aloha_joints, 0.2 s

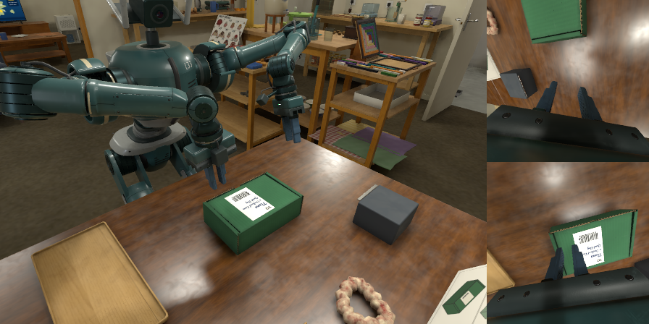R joints 114 33 -109 101 -69 73 66, 457 -93 890, 3 14 -99, 5 99 15, 17. L joints 124 51 -116 120 -90 71 -46, 456 197 911, 36 -3 -93, -86 39 -34, 41. Torso joints 257. Base. Camera 911 -438 1314, -61 58 -54, 68 73 2
[2.168, 0.891, -2.017, 2.096, -1.571, 1.244, -0.796, 0.37, 1.984, 0.573, -1.897, 1.764, -1.210, 1.276, 1.153, 0.16, 0.257, 0.000, 0.000, 0.000]

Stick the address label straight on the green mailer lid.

[2.167, 0.891, -2.017, 2.096, -1.572, 1.243, -0.796, 0.37, 2.039, 0.765, -1.891, 1.870, -1.216, 1.327, 1.083, 0.36, 0.257, 0.000, 0.000, 0.000]
